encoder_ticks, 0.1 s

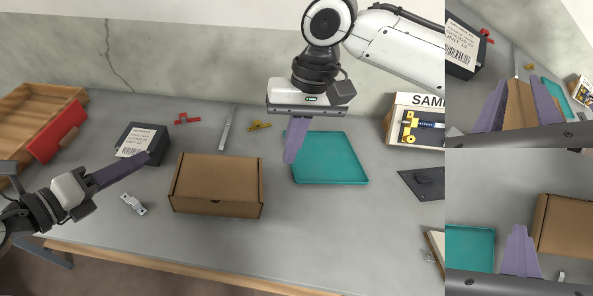R joints 85 27 -77 92 92 -104 -115, 454 -113 993, -10 0 -99, 0 100 0, 0. L joints 43 90 -86 137 -56 -24 -3, 434 216 967, 81 -51 -30, -8 -60 80, 36. Torso joints 386. Base. Head 4 48. Camera 148 6 1352, 66 5 -75, 8 -100 0
3019,2361,1177,3097,3091,862,737,0,2535,3070,1066,3601,1408,1771,2018,36,386,0,0,2048,2099,2599

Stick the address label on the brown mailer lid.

3019,2361,1177,3097,3090,862,737,0,2515,3065,1052,3609,1448,1700,2043,36,386,0,0,2048,2099,2599
